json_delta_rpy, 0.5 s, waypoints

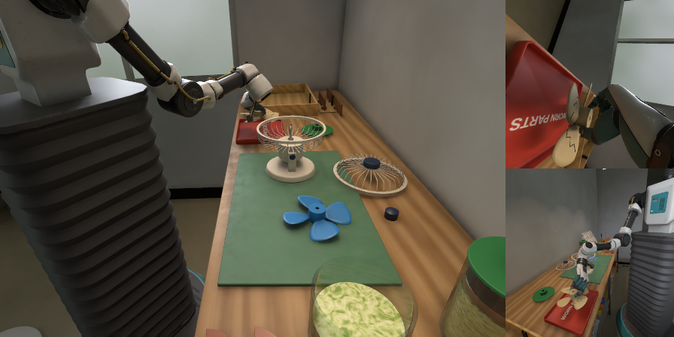R 652 -61 98, 76 7 -65, -9 100 0, 22, tips 15 21 124, 15 72 125, 7 45 63, -10 42 56, -22 41 51. Base. Camera -258 -802 490, 66 57 -49, 63 -77 -5

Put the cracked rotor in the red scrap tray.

{"arm": {"position": {"x": -0.6, "y": -1.5, "z": -58.7}, "rotation": {"roll": 0.1, "pitch": 0.0, "yaw": 2.7}, "grip": 0.07, "thumb": {"thumb_x": 1.7, "thumb_y": 19.3, "thumb_z": -4.9}, "index": {"index_x": 2.2, "index_y": -19.8, "index_z": -5.5}, "middle": {"middle_x": 0.0, "middle_y": -0.3, "middle_z": 0.5}, "ring": {"ring_x": -0.1, "ring_y": 0.1, "ring_z": -0.1}, "little": {"little_x": 0.4, "little_y": 0.0, "little_z": -0.1}}, "base": {"forward": 0.1, "left": 0.1, "turn_left": 0.0}}
